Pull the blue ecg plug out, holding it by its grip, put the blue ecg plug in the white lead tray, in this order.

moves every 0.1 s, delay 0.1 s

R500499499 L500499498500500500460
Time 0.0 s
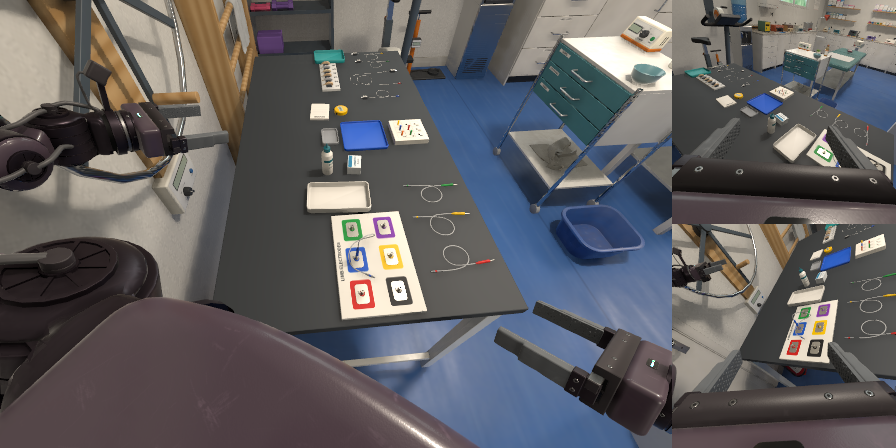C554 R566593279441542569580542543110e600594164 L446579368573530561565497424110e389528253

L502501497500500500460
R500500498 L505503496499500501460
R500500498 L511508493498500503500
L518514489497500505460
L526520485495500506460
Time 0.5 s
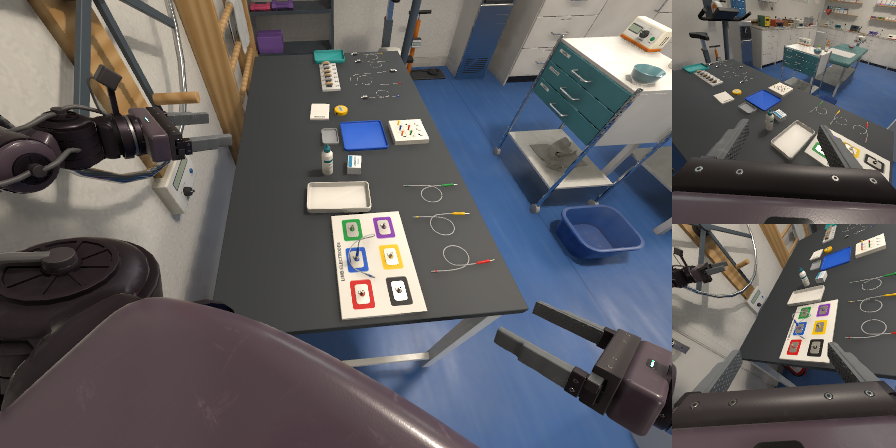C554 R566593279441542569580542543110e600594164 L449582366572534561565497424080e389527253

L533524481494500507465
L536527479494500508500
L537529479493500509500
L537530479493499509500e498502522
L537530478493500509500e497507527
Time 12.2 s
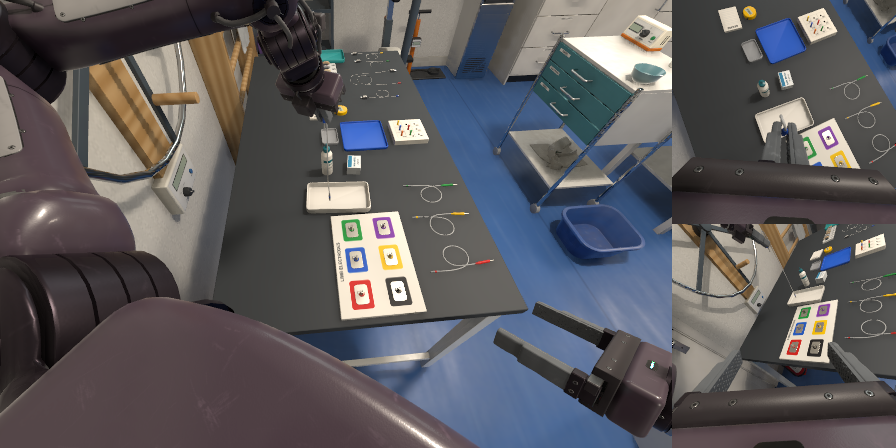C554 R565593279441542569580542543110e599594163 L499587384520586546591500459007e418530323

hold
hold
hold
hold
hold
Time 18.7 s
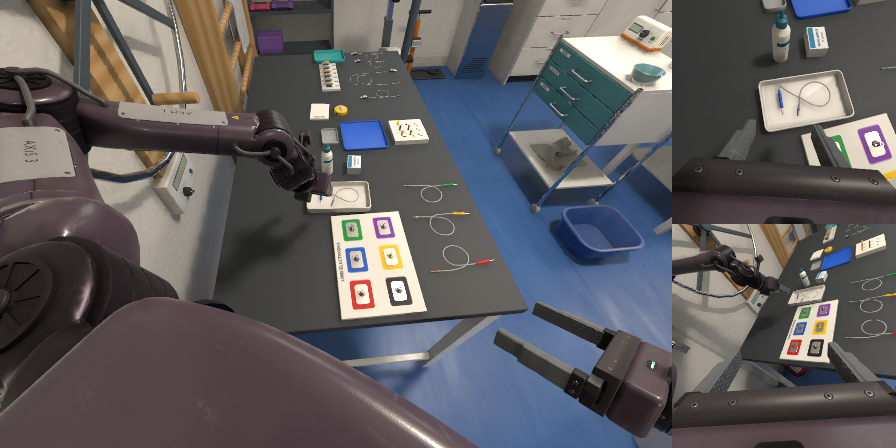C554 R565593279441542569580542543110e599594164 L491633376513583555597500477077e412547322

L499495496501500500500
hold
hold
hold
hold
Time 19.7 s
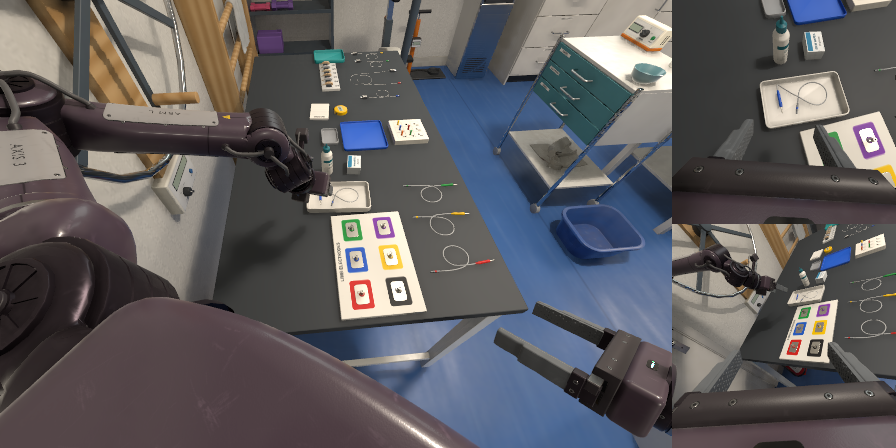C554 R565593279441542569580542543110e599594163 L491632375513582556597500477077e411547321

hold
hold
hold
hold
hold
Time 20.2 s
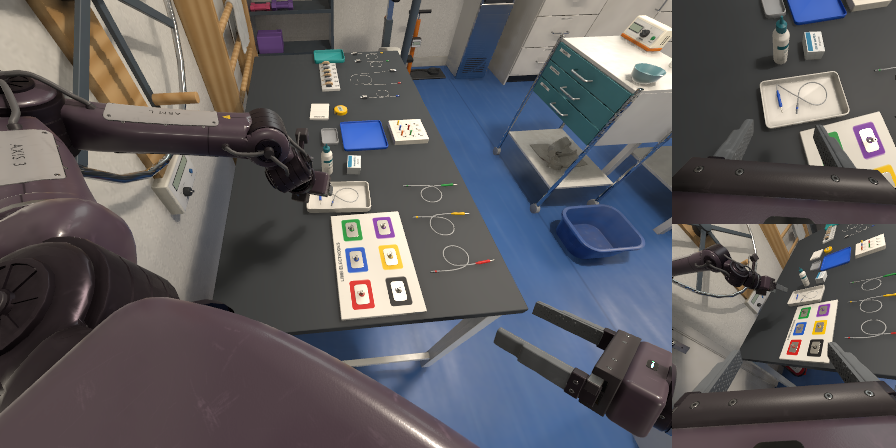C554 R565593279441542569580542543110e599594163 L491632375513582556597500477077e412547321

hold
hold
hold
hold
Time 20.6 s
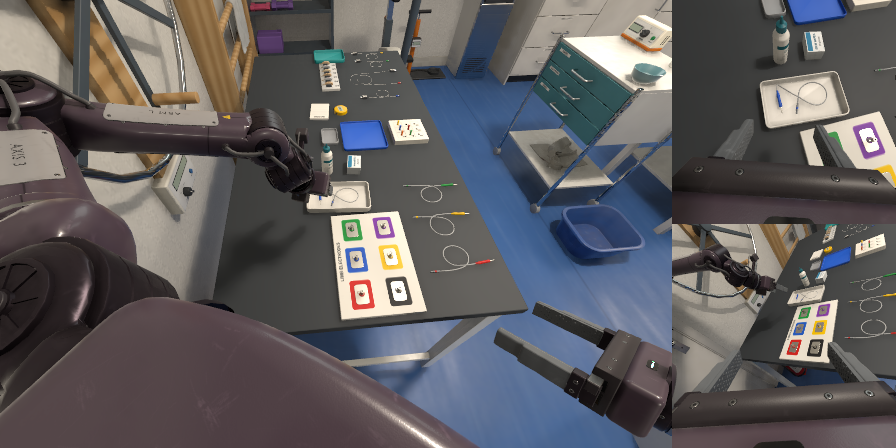C554 R565593279441542569580542543110e599594163 L491632375513582556597500477077e412547321

hold
hold
hold
hold
hold
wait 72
done
